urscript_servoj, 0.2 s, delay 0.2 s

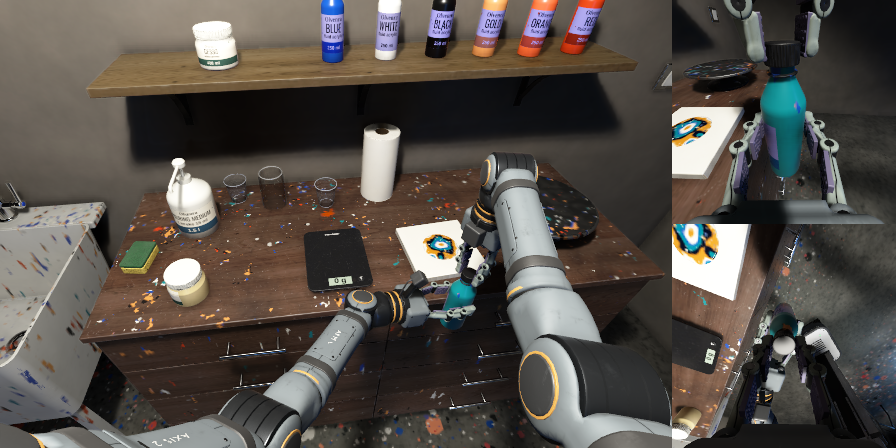R joints 62 -16 36 -8 -98 -130, 655 -55 1083, 0 0 -100, -60 -80 0, 29. L joints 26 -9 47 -96 47 -105, 654 -54 987, 57 -81 -17, -82 -58 -1, 48. Torso joints 881. Head 21 42. Camera 135 30 1622, 69 27 -67, 36 -93 0
servoj([1.0780, -0.2858, 0.6293, -0.1405, -1.7187, -2.2717]) # right
rq_move(185) # right
servoj([0.4459, -0.1619, 0.8195, -1.6804, 0.8256, -1.8316]) # left
rq_move(140) # left
set_torso([0.881])
set_head([0.3682, 0.7339])

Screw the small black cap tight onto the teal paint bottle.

servoj([1.0805, -0.2844, 0.6189, -0.1381, -1.7138, -2.0180]) # right
rq_move(255) # right
servoj([0.4448, -0.1632, 0.8219, -1.6832, 0.8252, -1.8280]) # left
rq_move(162) # left
